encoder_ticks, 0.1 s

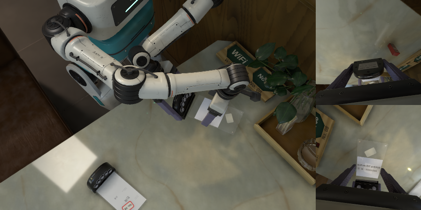R joints 97 10 -107 61 -68 90 39, 510 -78 109, -22 -4 -97, 16 -99 1, 95. L joints 95 -16 -108 96 -117 92 -51, 411 -100 87, 58 13 -80, -22 97 0, 108. Torso joints 271. Base. Camera 754 -599 1216, -33 34 -88, 80 60 -6
3155,2163,831,2745,1273,3073,2489,95,3130,1866,816,3143,717,3096,1465,108,271,0,0,2048

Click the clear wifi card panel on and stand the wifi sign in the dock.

3153,2170,829,2759,1270,3067,2495,85,3129,1860,814,3138,716,3101,1471,98,271,0,0,2048
